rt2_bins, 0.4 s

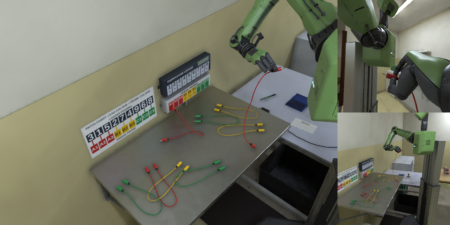R 214 -219 407, -69 44 -57, -1 78 62, 1, tips 19 35 106, 19 57 108, 7 45 62, -11 43 56. Base. Camera 360 767 1030, 22 -73 -65, -97 -22 -8

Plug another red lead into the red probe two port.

0 163 154 98 123 112 45 255 129 135 123 129 123 123 128 128 128 128 128 128 128 128 128
